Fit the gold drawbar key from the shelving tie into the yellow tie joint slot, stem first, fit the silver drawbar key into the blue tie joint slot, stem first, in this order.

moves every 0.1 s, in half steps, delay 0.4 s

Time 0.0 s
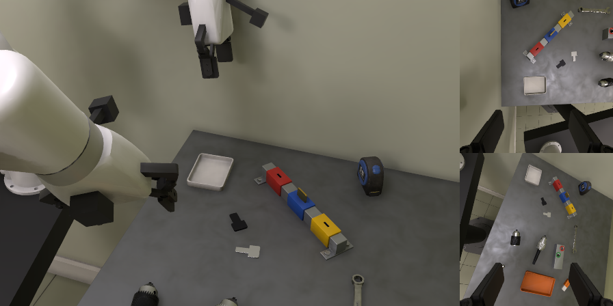C539 R470620373526588540596473496089e356557309 L494631480512597478473482405089e383557468

hold
L511506491501504497500
L527514475498512494500
L547524455498522489500
L564530444497528485500
L574536433496532483500
L575540432496534483500
L577542431497534481500
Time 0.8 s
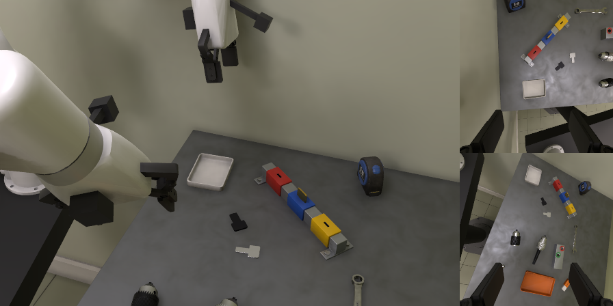C539 R470620373526588540596473496089e356557309 L499633476514596477465483408089e387556470

L576546434497534481500
L572556435497534481500
L568562439497534481500
L560572442497534481500
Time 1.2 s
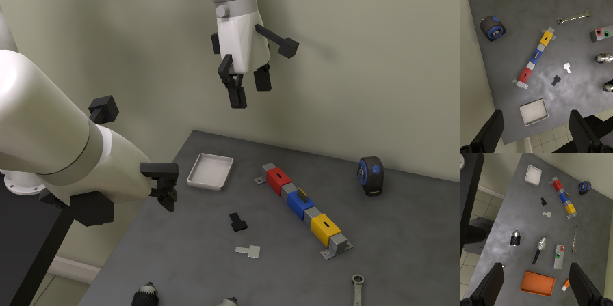C539 R470620373526588540596473496089e356557309 L514641463519594471443486419089e400556475

L551582450495534482500
L537580465495530482500
L523568476497524485500
L511544488498516489500
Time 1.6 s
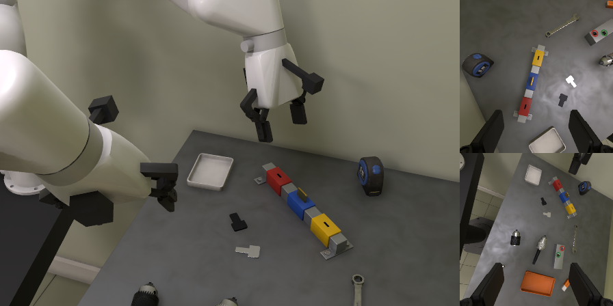C539 R470620373526588540596473496089e356557309 L528653450522591464424493435089e416560480

L506528494498508494500
L502514499500504496500
hold
L501502502
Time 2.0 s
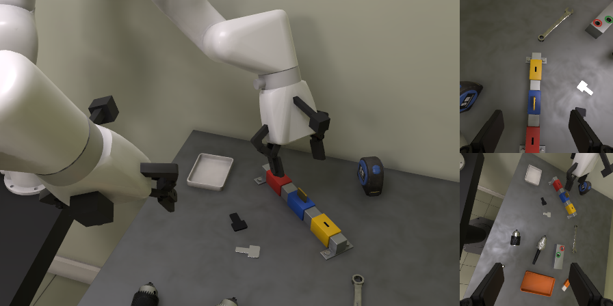C539 R470620373526588540596473496089e356557309 L533666444523588458413499450089e427566483

hold
hold
hold
L503508498500500500460
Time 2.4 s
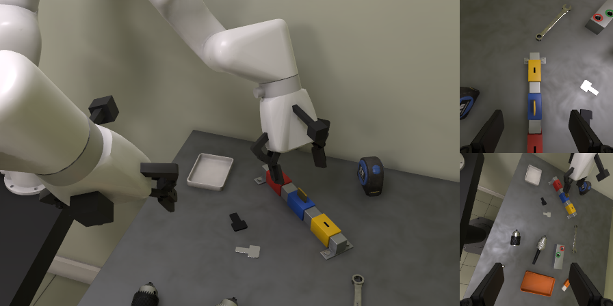C539 R470620373526588540596473496089e356557309 L533668444524587457413500452089e428567484

L507520496500498500460
L507532493498498501460
L506534494500500500460
L505530497500500500460
L501524497500500500474
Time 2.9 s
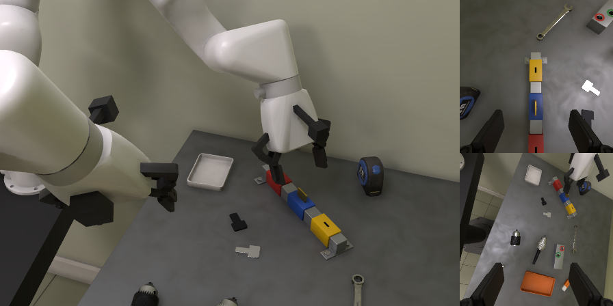C539 R470620373526588540596473496089e356557309 L534670444524587457413500451078e429567484

L500518500
L500510500
hold
L500502500
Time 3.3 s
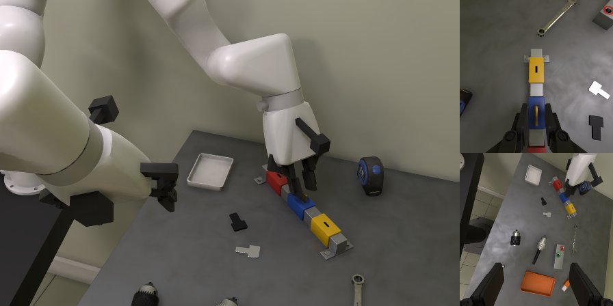C539 R470620373526588540596473496089e356557309 L535676443524587457413500451014e433570485

L500500500500500500485
hold
hold
hold
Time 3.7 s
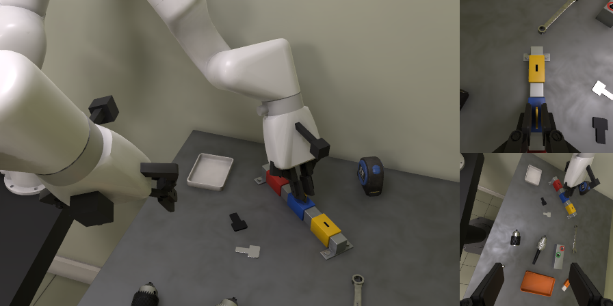C539 R470620373526588540596473496089e356557309 L535677443524587457413500451014e434571485

hold
hold
L500490500
L500478500
L500464500
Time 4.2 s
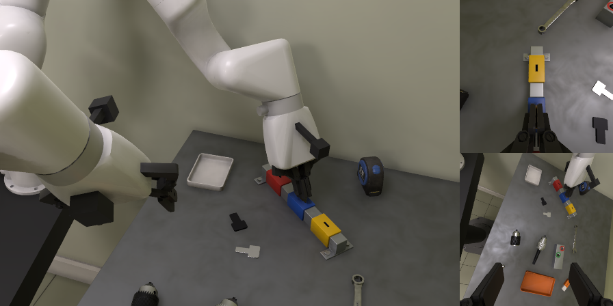C539 R470620373526588540596473496089e356557309 L535677443524587457413500451002e434571485

L502460499
L504464495
L509472485
L520484461
L534490438
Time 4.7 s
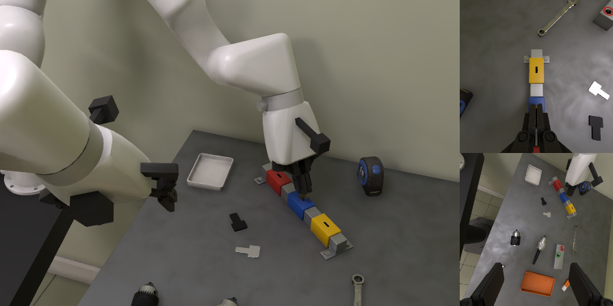C539 R470620373526588540596473496089e356557309 L535673443524587457413500451002e431568484

L539502427
L538510433
L526514455
L515516471
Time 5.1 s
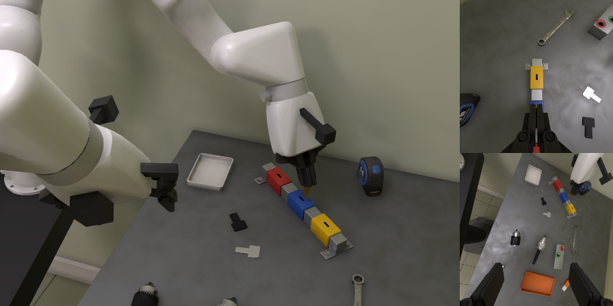C539 R470620373526588540596473496089e356557309 L538667438524587457413500451002e433569482

hold
L503504498
hold
hold
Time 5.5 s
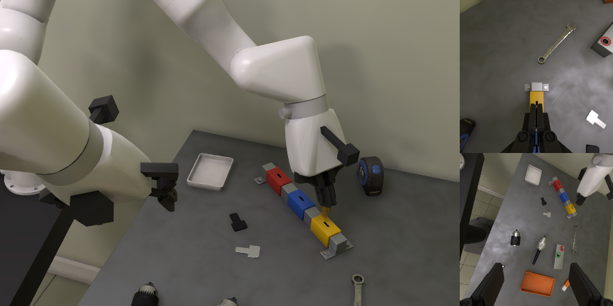C539 R470620373526588540596473496089e356557309 L544670426523587457413499451002e439574478

hold
L498502501
L498504501
L500508500
